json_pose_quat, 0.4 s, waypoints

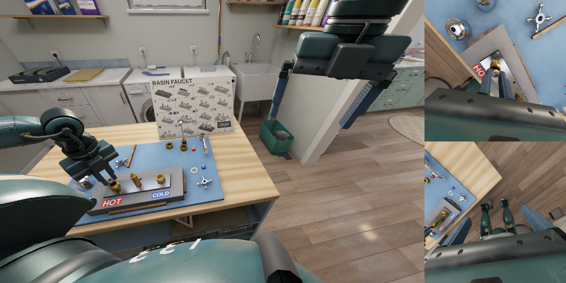R 388 -66 358, 0 0 -100, 0 -100 0, 110. L 249 427 107, 1 0 -100, 96 -27 1, 16. Base. Camera 109 28 493, 71 25 -66, 33 -94 0
{"right": {"position": [0.388, -0.066, 0.358], "rotation": [0.000, -1.000, 0.000, 0.000], "gripper": 0.110}, "left": {"position": [0.249, 0.427, 0.107], "rotation": [0.002, 0.795, 0.606, 0.002], "gripper": 0.016}, "base": [0.000, 0.000, 0.000]}

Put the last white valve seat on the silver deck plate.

{"right": {"position": [0.388, -0.066, 0.357]}, "left": {"position": [0.249, 0.426, 0.104], "rotation": [0.003, 0.796, 0.606, 0.001], "gripper": 0.012}}
